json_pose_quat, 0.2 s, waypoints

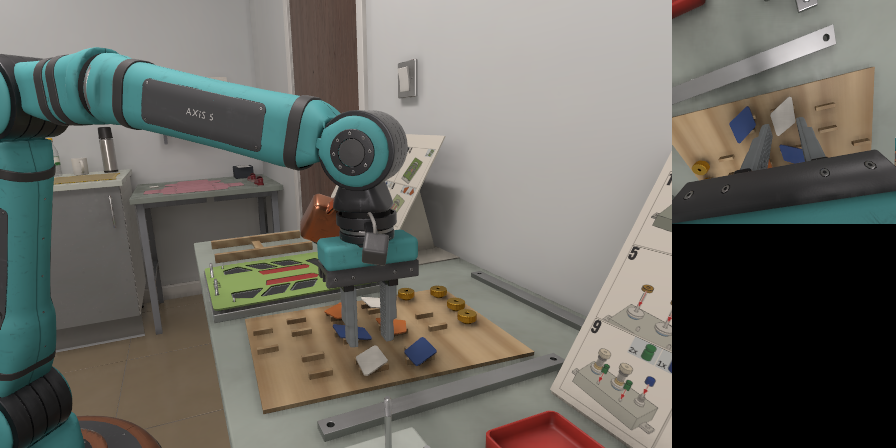R 437 -607 51, 0 0 -100, -92 38 0, 35. Camera 112 -980 310, 58 78 -24, 79 -61 -4
{"arm": {"position": [0.437, -0.607, 0.051], "rotation": [0.001, 0.556, -0.831, 0.001], "gripper": 0.035}}

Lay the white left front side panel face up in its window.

{"arm": {"position": [0.437, -0.607, 0.050], "rotation": [0.001, 0.561, -0.828, 0.000]}}
